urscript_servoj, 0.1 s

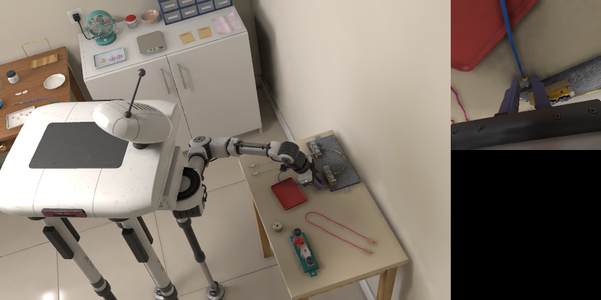R joints -100 70 88 119 -64 -75 -19, 669 271 18, 47 2 -88, -2 100 1, 22. Torso joints 597. Base. Camera 700 -922 1623, -20 64 -75, 98 12 -16
servoj([-1.7510, 1.2168, 1.5365, 2.0836, -1.1124, -1.3030, -0.3243])
rq_move(205)
set_torso([0.597])
set_base([0.000, 0.000, 0.0000])

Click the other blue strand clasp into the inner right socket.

servoj([-1.7424, 1.2109, 1.5421, 2.0743, -1.1028, -1.2981, -0.3242])
set_base([0.000, 0.000, 0.0001])
